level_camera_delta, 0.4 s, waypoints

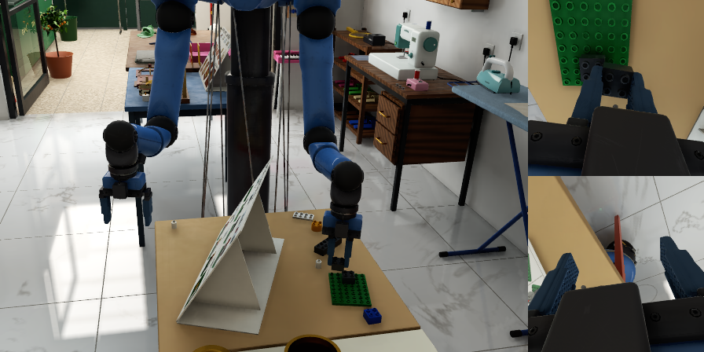R -330 673 1202, 0 100 0, -100 0 7, 94. L 209 759 1162, -4 99 -16, -98 0 20, 30. Base. Camera 825, 1 41 91, 100 -2 0

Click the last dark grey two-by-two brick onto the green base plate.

R500500500 L525522437499482499470 B500500500
